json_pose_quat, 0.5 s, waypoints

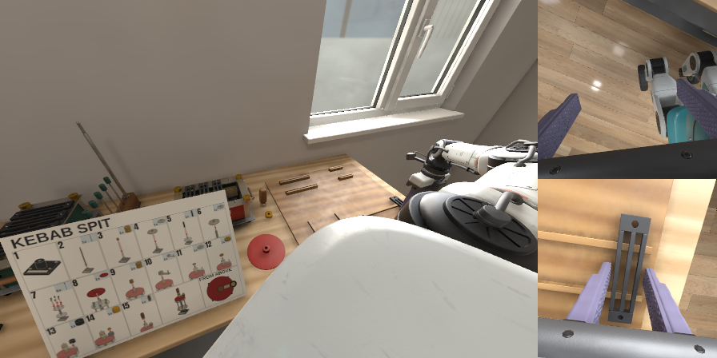R -13 -806 30, 0 0 -100, -54 -84 0, 43. L 248 279 365, 0 0 -100, 0 -100 0, 128. Base. Head -52 38. Camera 123 -68 560, 49 -62 -61, -79 -61 0
{"right": {"position": [-0.013, -0.806, 0.030], "rotation": [0.001, -0.959, 0.282, 0.001], "gripper": 0.043}, "left": {"position": [0.248, 0.279, 0.365], "rotation": [0.000, 1.000, 0.000, 0.000], "gripper": 0.128}, "base": [0.000, 0.000, 0.000], "head": [-0.909, 0.658]}

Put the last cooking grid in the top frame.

{"right": {"position": [-0.013, -0.806, 0.029], "gripper": 0.000}}
